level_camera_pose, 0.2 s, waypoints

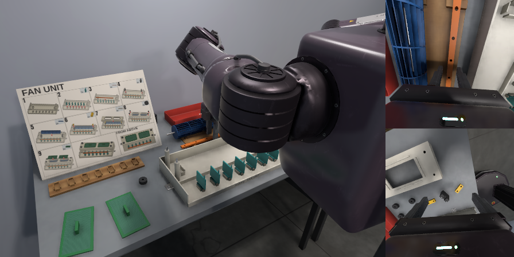R 458 439 893, 0 100 0, 29 0 -96, 110. L 82 542 881, 0 100 0, 51 0 -86, 34. Base. Camera 569, 0 51 86, 100 -1 0
R615610473500600500529500404110 L520635470500600500551500414034 B500500500

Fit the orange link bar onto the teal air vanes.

R615610473500600499530499405110 L520638470500600500551500414034
